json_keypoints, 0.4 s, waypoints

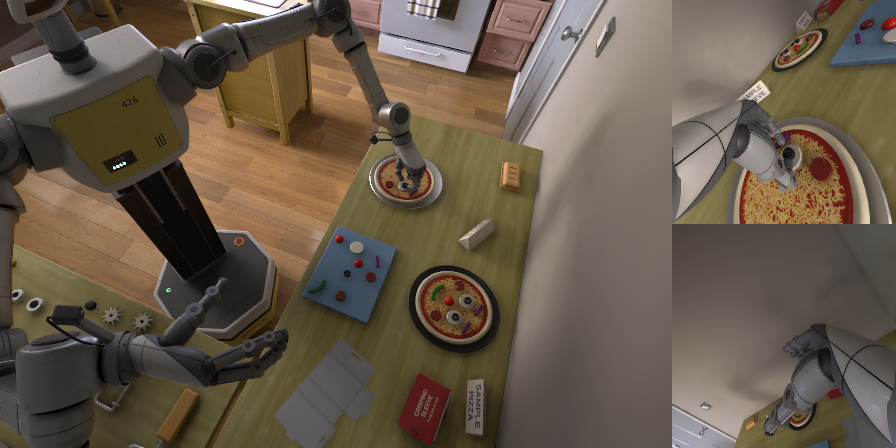R 709 -38 1345, -10 98 -17, 99 10 2, 104, tips 9 -10 133, 25 112 135, 7 113 135, -11 113 131. L 504 632 884, 2 0 -100, -100 9 -2, 13, tips 16 -30 122, 18 -71 124, 7 -47 80, -11 -43 71. Camera 917 -65 1831, -40 37 -84, 67 74 0
{"right": {"points": [720.5, -155.3, 1365.2, 647.2, -43.9, 1343.6, 770.3, -31.3, 1345.6], "thumb": [8.8, -9.9, 133.1], "index": [24.9, 112.2, 134.9], "middle": [6.5, 112.7, 135.4], "ring": [-11.4, 113.1, 131.4]}, "left": {"points": [501.3, 631.6, 1004.3, 487.3, 633.2, 884.0, 519.8, 630.3, 884.6], "thumb": [16.3, -30.2, 122.3], "index": [17.9, -71.3, 123.9], "middle": [6.6, -46.7, 80.0], "ring": [-10.7, -43.3, 71.3]}}

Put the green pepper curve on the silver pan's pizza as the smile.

{"right": {"points": [720.3, -155.8, 1365.1, 647.0, -44.5, 1343.7, 770.1, -31.9, 1345.7]}, "left": {"points": [505.4, 609.4, 1037.3, 497.3, 611.8, 917.1, 519.1, 604.7, 917.6], "thumb": [16.7, -35.5, 121.6], "index": [18.6, -65.7, 122.6], "middle": [6.7, -47.6, 79.7], "ring": [-10.7, -43.2, 70.3]}}
